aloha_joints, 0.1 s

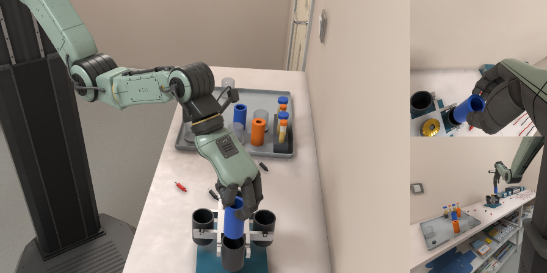R joints -15 39 76 -7 -78 10, 793 183 238, 0 0 -100, 100 6 0, 33, tips 20 28 148, 31 81 150, 8 80 149, -13 51 68. Torso joints 817. Base. Camera 1317 -233 883, -68 44 -58, 54 84 0
[-0.257, 0.680, 1.323, -0.119, -1.366, 0.182, 0.29, 0.020, 0.028, 0.148, 0.031, 0.081, 0.150, 0.008, 0.080, 0.149, -0.013, 0.051, 0.068, 0.817, 0.000, 0.000, 0.000]

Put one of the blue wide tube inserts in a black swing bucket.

[-0.253, 0.666, 1.284, -0.108, -1.313, 0.190, 0.16, 0.024, 0.072, 0.131, 0.028, 0.059, 0.142, 0.007, 0.060, 0.141, -0.013, 0.051, 0.068, 0.817, 0.000, 0.000, 0.000]
